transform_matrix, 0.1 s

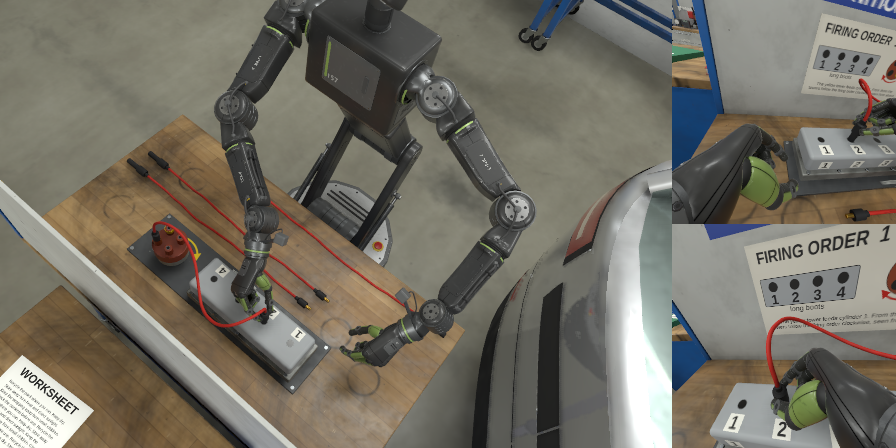R 625 203 146, 14 70 -70, 99 -15 5, 7, tips 16 31 124, 16 62 125, 7 45 63, -10 43 56, -22 42 50. L 538 399 129, 14 -69 -71, -98 -19 -1, 17, tips 15 -25 124, 15 -69 126, 7 -44 74, -10 -40 66, -21 -39 59. Base. Camera 962 505 1369, -45 -23 -86, -63 77 12
right matrix: 0.067 0.987 0.144 0.625 0.700 -0.150 0.698 0.203 0.711 0.054 -0.701 0.146; gripper: 0.007; thumb: 0.016 0.031 0.124; index: 0.016 0.062 0.125; middle: 0.007 0.045 0.063; ring: -0.010 0.043 0.056; little: -0.022 0.042 0.050
left matrix: 0.127 -0.982 0.140 0.538 -0.696 -0.189 -0.692 0.399 0.706 -0.009 -0.708 0.129; gripper: 0.017; thumb: 0.015 -0.025 0.124; index: 0.015 -0.069 0.126; middle: 0.007 -0.044 0.074; ring: -0.010 -0.040 0.066; little: -0.021 -0.039 0.059
base: 0.000 0.000 0.000

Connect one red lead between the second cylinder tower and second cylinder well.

right matrix: 0.067 0.987 0.144 0.624 0.700 -0.149 0.699 0.203 0.711 0.054 -0.701 0.133; gripper: 0.000; thumb: 0.018 0.060 0.112; index: 0.021 0.034 0.112
left matrix: 0.127 -0.982 0.140 0.537 -0.696 -0.189 -0.692 0.399 0.706 -0.009 -0.708 0.129; thumb: 0.016 -0.024 0.124
